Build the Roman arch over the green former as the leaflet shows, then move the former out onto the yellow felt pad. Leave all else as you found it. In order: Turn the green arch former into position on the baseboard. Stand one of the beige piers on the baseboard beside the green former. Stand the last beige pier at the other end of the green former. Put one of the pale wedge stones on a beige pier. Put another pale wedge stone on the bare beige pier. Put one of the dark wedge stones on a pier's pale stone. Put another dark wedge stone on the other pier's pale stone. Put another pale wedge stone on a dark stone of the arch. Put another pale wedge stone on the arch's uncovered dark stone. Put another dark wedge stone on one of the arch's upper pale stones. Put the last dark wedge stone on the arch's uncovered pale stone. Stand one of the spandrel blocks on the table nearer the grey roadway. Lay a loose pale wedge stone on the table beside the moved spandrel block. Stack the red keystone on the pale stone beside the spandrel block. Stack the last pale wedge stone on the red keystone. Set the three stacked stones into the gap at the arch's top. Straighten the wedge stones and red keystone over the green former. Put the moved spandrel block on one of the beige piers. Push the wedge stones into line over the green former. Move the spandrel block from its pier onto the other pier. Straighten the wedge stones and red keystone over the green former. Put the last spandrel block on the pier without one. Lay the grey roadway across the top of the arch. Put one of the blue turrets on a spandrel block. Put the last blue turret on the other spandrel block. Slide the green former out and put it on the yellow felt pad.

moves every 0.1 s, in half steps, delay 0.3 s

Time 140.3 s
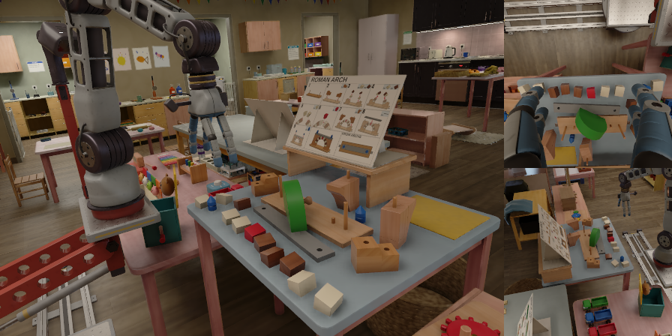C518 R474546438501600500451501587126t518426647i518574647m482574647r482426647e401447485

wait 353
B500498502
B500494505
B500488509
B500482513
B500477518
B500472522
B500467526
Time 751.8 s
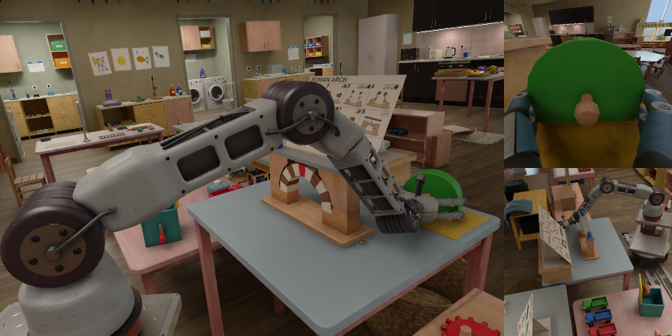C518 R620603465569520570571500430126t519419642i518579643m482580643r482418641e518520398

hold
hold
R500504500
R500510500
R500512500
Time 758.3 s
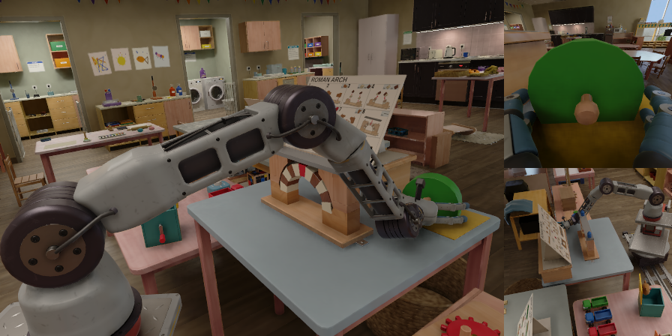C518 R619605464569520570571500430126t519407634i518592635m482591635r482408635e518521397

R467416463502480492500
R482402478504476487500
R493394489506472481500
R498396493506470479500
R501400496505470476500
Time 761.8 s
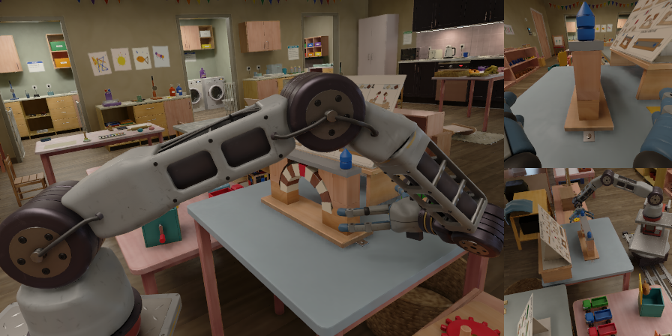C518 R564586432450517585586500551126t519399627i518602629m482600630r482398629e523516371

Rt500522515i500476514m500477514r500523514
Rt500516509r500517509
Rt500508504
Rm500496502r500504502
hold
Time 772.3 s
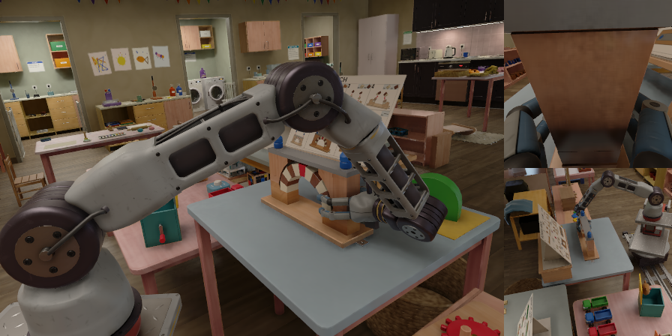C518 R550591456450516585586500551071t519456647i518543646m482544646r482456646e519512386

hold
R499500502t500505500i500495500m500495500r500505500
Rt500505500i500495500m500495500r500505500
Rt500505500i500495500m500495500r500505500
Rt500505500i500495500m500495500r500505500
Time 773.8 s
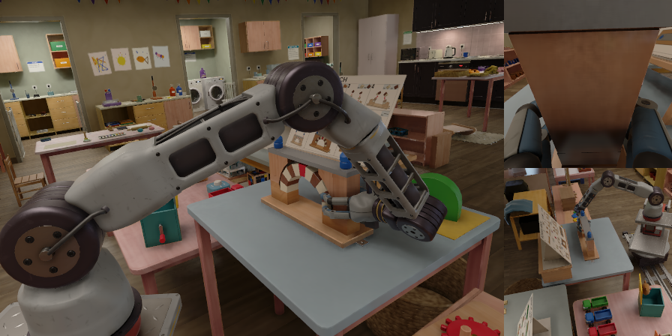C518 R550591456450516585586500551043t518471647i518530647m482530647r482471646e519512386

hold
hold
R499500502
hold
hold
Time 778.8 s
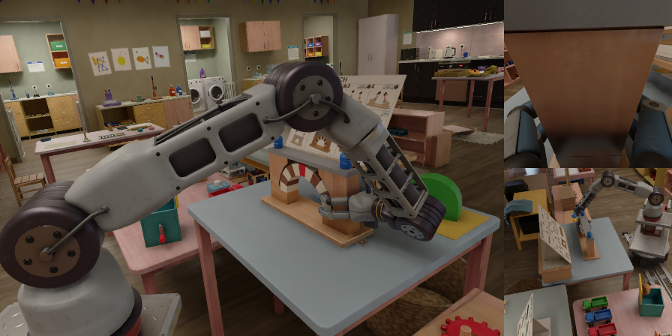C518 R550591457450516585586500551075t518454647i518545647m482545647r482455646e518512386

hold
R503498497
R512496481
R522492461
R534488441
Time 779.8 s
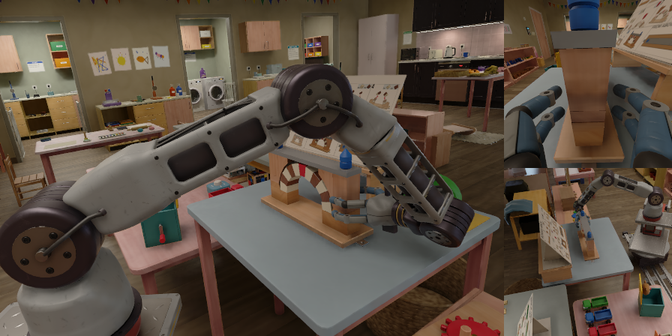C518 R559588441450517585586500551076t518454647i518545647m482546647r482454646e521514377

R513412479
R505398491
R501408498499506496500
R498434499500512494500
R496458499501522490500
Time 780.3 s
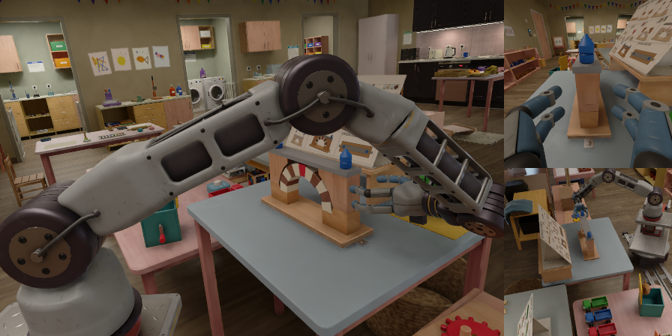C518 R565571431450517585586500551076t518454647i518545647m482546647r482454646e519507370

R496470501500530485500
R496474499498534480500
R496476501496534478500
R494476500492532477500
R493476502490530476500
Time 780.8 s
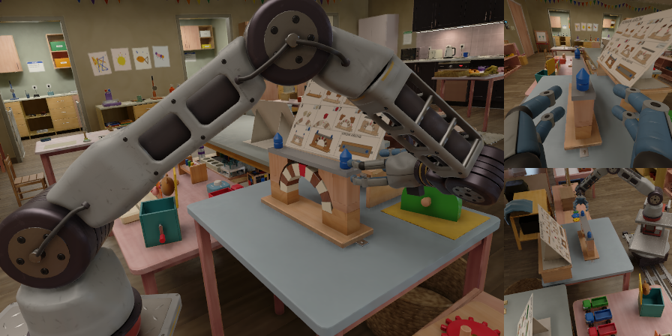C518 R564559431471521593594490532076t518454647i518545647m482546647r482454646e508488367

R494474505489528474500
R494476505489528474500
R492474506487526473500
R491476508485524473500
R490474512483524472500
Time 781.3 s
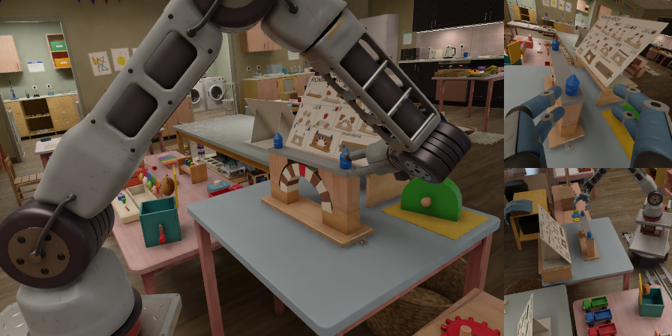C518 R564553432505532595595468505076t518454647i518546647m482546647r482454646e492471367

R490476512482524471500
R490474514482522471500
R488476517482520471500
R487478521479520473500
R485480523477520474500
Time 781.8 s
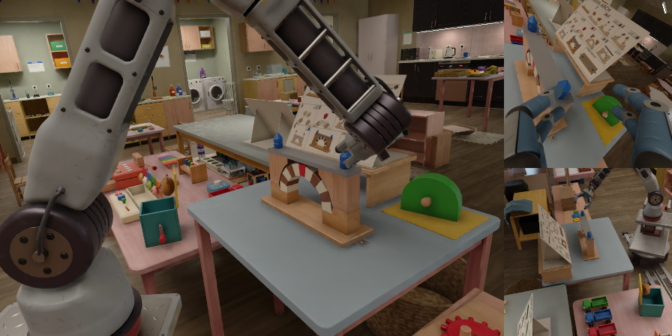C518 R563547435531540586585447494076t518454647i518546647m482546647r482454646e474459370

R482482526476520476500
R481484530473520477500
R479488533470518481500
R479492535469514484500
R478496539467510492500
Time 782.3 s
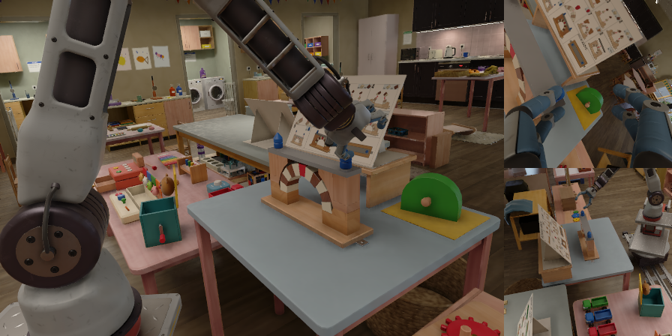C518 R559542440555546570569428493076t518454647i518546647m482546647r482454646e457452374

R477498541463508497500
R476498543464506502500
R479502542465504506500
R480504540467502511500
R479508542468500517500
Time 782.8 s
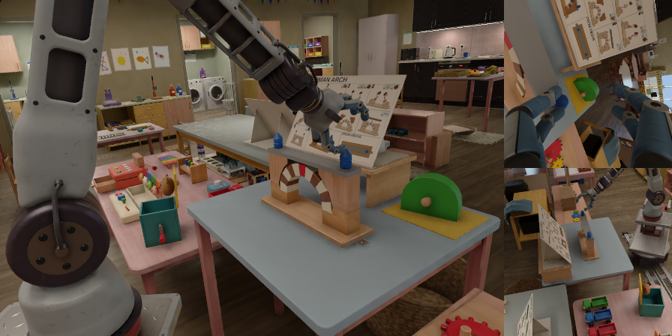C518 R554541450564559549564424510076t518454647i518546647m482546647r482454646e448450378

R478510539472498525500
R483508537475496526500
R484508531479496529500
R486510531478494531500
R487512529481492534500
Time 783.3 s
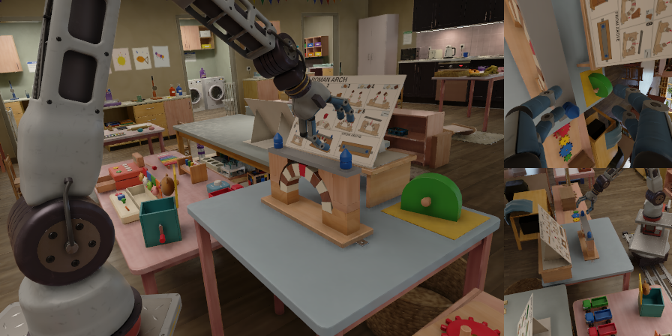C518 R548544459553579531574440529076t518454647i518546647m482546647r482454646e451452385

R489512528485490535500
R491514522486490538500
R490518520488490538500
R493522517492490539500
R496522513495490536500
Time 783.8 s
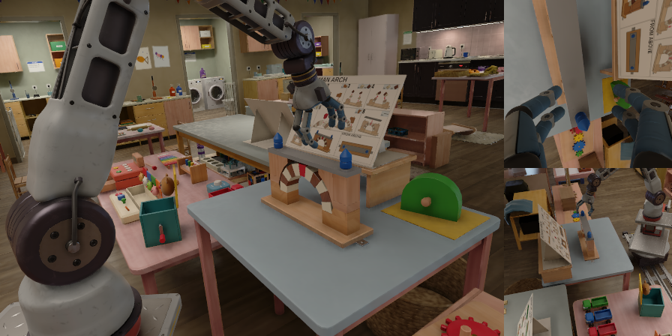C518 R544547466525595519585469543076t518454647i518546647m482546647r482454646e461458395

R499522510498492533500
R499520504499494525500
R501534502500496515500
R502548501500498506500
R500546500
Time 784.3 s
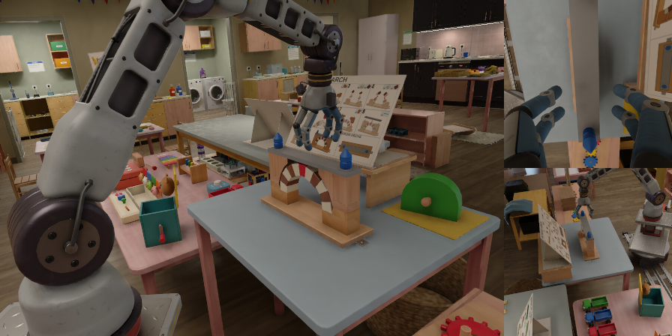C518 R542553469493599515586498551076t518454647i518546647m482546647r482454646e474467402

R500530500
R500512500
hold
hold
hold
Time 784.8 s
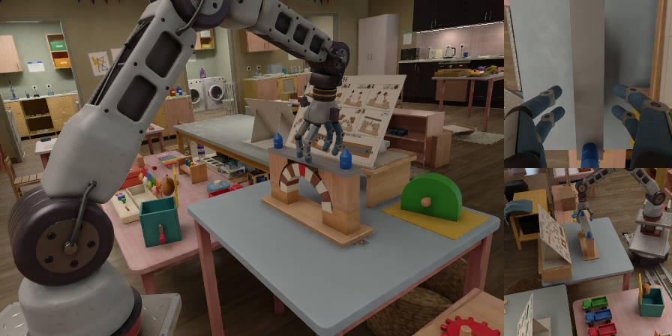C518 R542561470491598515586500551076t518454647i518546647m482546647r482454646e477470404

hold
hold
hold
hold
hold
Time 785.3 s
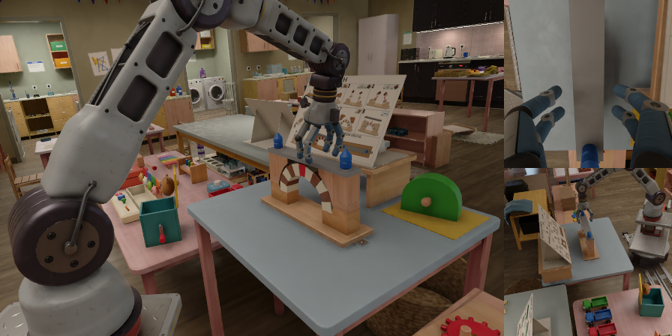C518 R542561469491598515586500551076t518454647i518546647m482546647r482454646e477470404

hold
hold
hold
hold
hold
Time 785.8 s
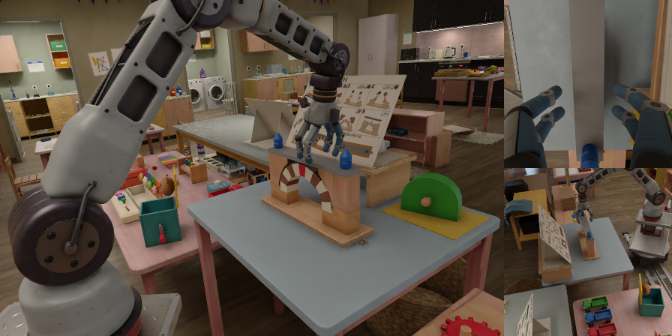C518 R542561469491598515586500551076t518454647i518546647m482546647r482454646e477470404

hold
R500512500t500501500i500499500m500499500r500501500
R500526500t500504500i500496500m500496500r500504500
R500540500i500495500m500495500r500506500
R502544501t500501500i500499500m500499500r500501500
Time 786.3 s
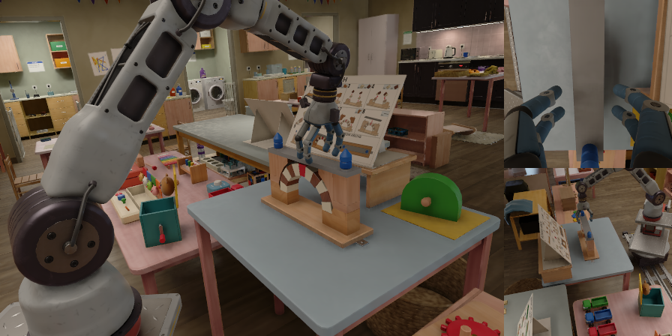C518 R542562469491598516586500551076t518454647i518545647m482546647r482454646e477470404

R502546501t500501500i500499500m500499500r500502500
R500544500r500500501
R500534500
R500522500
R500512500
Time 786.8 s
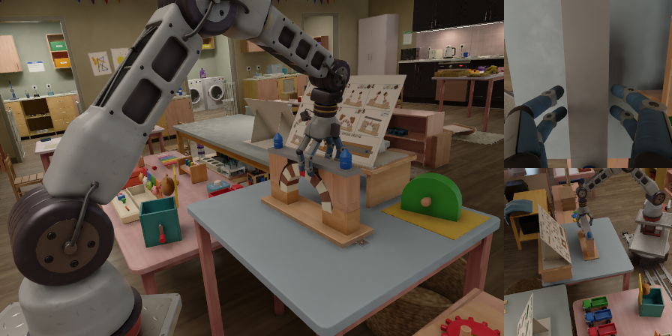C518 R542573469491598515586500551069t518457647i518542647m482542647r482458646e480473406

hold
R500502500r500500499
hold
hold
R500500500
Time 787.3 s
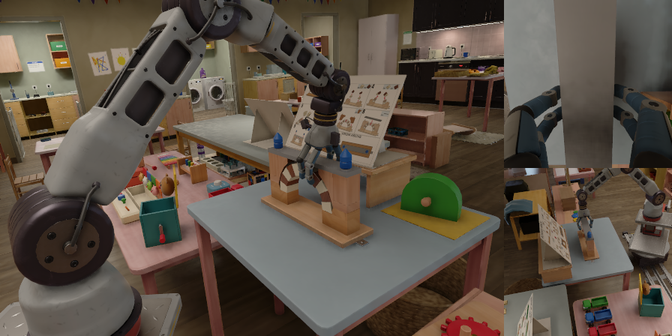C518 R542576470491598515586500551069t518458647i518542647m482542647r482458647e481474407

hold
hold
hold
hold
hold
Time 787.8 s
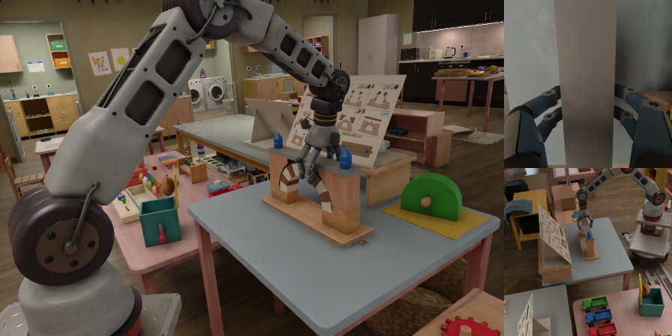C518 R542576470491598515586500551069t518458647i518542647m482542647r482458646e480474407

hold
hold
Rt500502500i500498500m500497500r500503500
Rt500505500i500495500m500495500r500505500
Ri500495500m500495500
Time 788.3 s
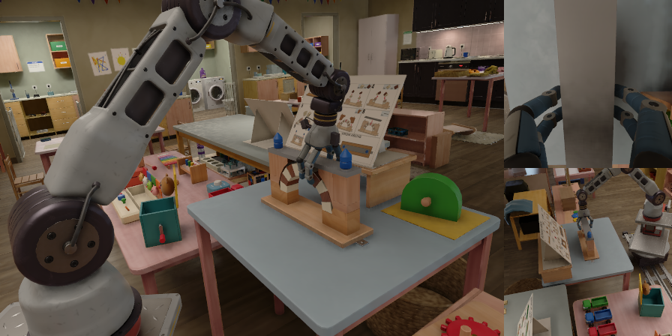C518 R542576470491598515586500551069t518458647i518542647m482542647r482458646e480474407

R500502500t500505500i500495500m500495500r500505500
Rt500505500i500495500m500495500r500505500
Rt500505500i500495500m500495500r500505500
Rt500505500i500495500m500495500r500505500
Rt500505500i500495500m500495500r500505500
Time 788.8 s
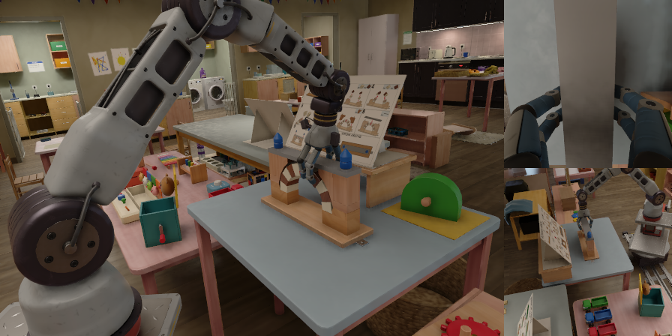C518 R542576470491598515586500551056t518464647i518536647m482536647r482464646e481474407

Rt500505500i500495500m500495500r500505500
Rt500506500i500495500m500495500r500505500
Rt500503499i500497499m500497499r500502499
Rt500507498i500490498m500490498r500508498
Rt500511497i500483496m500484496r500515497
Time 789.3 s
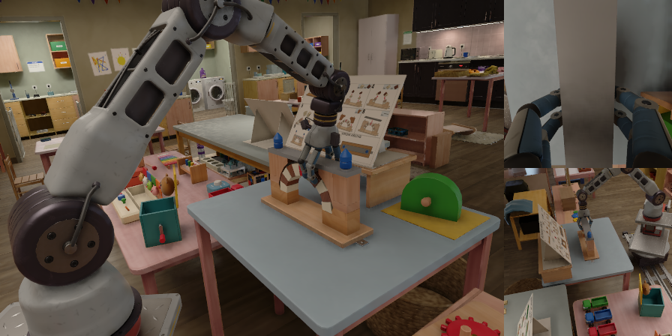C518 R542576470491598515586500551045t518470647i518531647m482531647r482470647e481474407

Rt500512496i500481495m500482495r500517496
R500498500i500482495
hold
R501498498t500512497
R501498498
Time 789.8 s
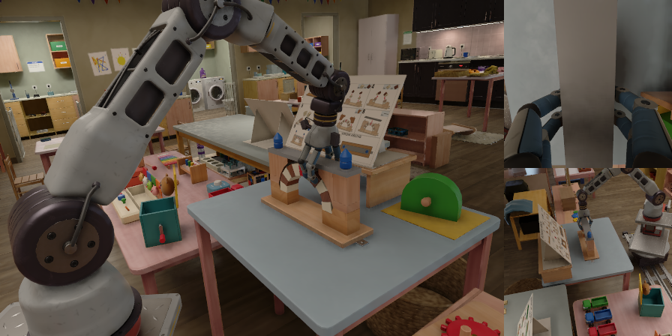C518 R542576470491598515586500551043t518471646i518530647m482529646r482471646e481474407

hold
hold
hold
hold
hold
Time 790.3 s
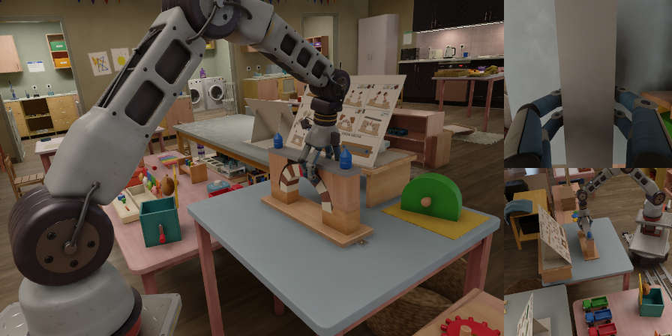C518 R542576469491598515586500551042t518471646i518530647m482529646r482471646e480474407

hold
hold
hold
hold
hold
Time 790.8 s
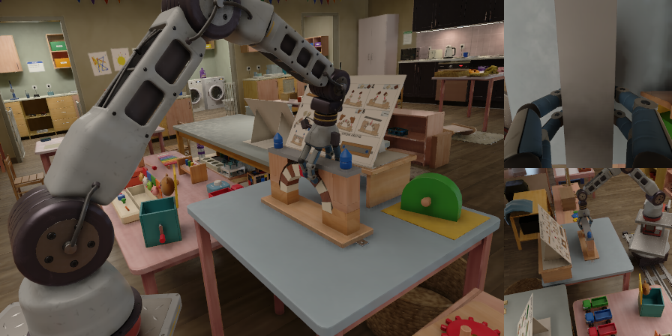C518 R542576469491598515586500551042t518471646i518530647m482529646r482471646e480474407

hold
hold
hold
hold
Rt500511497i500483495m500484496r500516496
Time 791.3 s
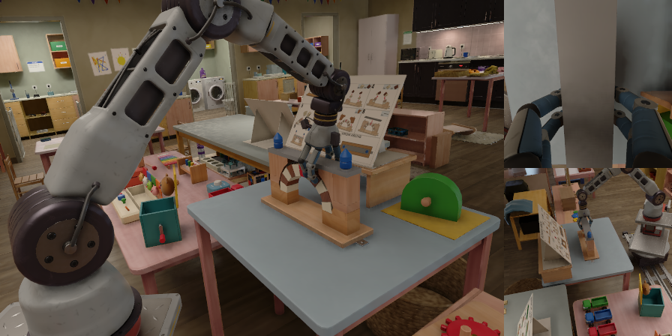C518 R542576469491598515586500551042t518471646i518530647m482529646r482471646e480474407

Rt500505499i500492498m500492498r500508498
R500500500500502500500t500499500i500500501m500500501r500500501
Ri500501500m500501500r500499500
R500500500500500500500
Rt500499500i500501500m500500499r500499500
